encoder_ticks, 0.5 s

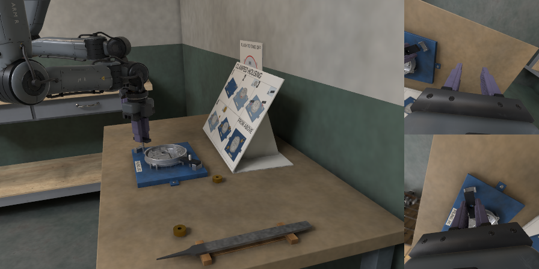R joints -5 6 -54 97 30 -89 71, 263 8 74, 0 1 -100, 73 69 0, 19. L joints -35 12 -17 129 5 -91 28, 214 189 141, 0 0 -100, -23 97 0, 44. Torso joints 678. Base. Camera 300 -1014 431, 15 93 -34, 98 -17 -5
1987,2113,1435,3148,2388,1041,2855,19,1647,2186,1860,3511,2105,1007,2372,44,678,0,0,2048

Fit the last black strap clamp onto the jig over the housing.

1987,2109,1435,3140,2386,1047,2854,0,1647,2185,1860,3511,2105,1007,2371,44,678,0,0,2048
